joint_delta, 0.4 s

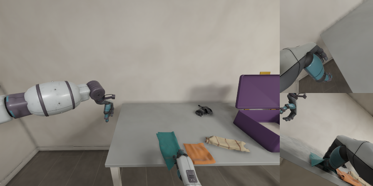R joints 38 58 -54 135 -53 -65 94, 595 -197 844, 80 0 -60, 60 -1 80, 0, tips 16 45 153, 28 60 154, 5 63 154. L joints 120 48 -94 95 69 -68 50, 827 221 944, -17 1 -99, -99 3 17, 56, tips 21 -20 153, 30 -96 154, 6 -97 154. Torso joints 407. Base. Head 0 24. Camera 238 0 1393, 91 0 -41, 0 -100 0

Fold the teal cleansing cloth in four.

R590512522552768457369501t508528490i501483493m501493497 L501500500500500500500500t500500500i500500500m500500500 B500500500
